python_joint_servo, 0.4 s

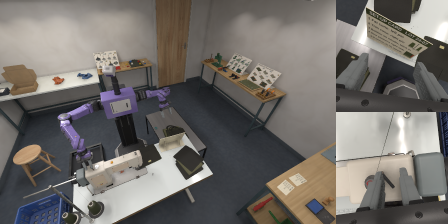R joints 109 56 71 83 70 77 0, 650 -352 289, 42 3 -91, 9 -100 0, 28. L joints 133 98 75 131 43 122 5, 407 402 374, 41 11 -91, 26 -96 0, 80. Torso joints 774. Base. Camera 1410 -25 1359, -69 30 -66, 39 92 1
right.servo_j([1.908, 0.983, 1.237, 1.445, 1.221, 1.345, 0.000])
right.gripper.move(0.028)
left.servo_j([2.328, 1.718, 1.315, 2.293, 0.758, 2.126, 0.081])
left.gripper.move(0.080)
torso.move(0.774)
base.move(0.000, 0.000, 0.000)

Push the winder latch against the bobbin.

right.servo_j([1.853, 1.017, 1.262, 1.337, 1.393, 1.304, -0.439])
